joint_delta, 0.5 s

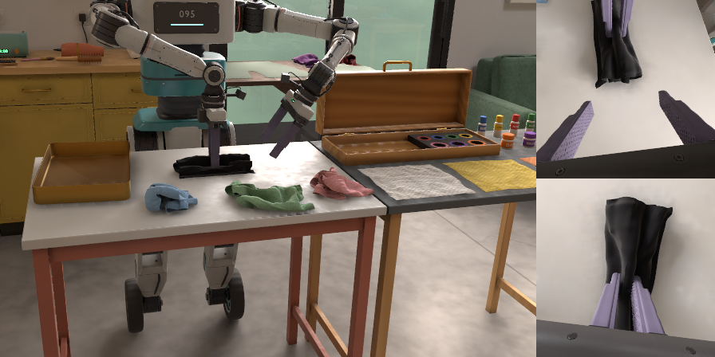R joints 91 3 -114 87 -88 66 -7, 411 34 31, 0 0 -100, 100 2 0, 17. L joints 79 61 -98 99 116 -63 -61, 413 202 71, -14 -53 -84, -98 -2 17, 100. Torso joints 387. Base. Camera 2111 -300 618, -90 27 -35, 27 96 3

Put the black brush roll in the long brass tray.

R517507513512512514500495 B500500500
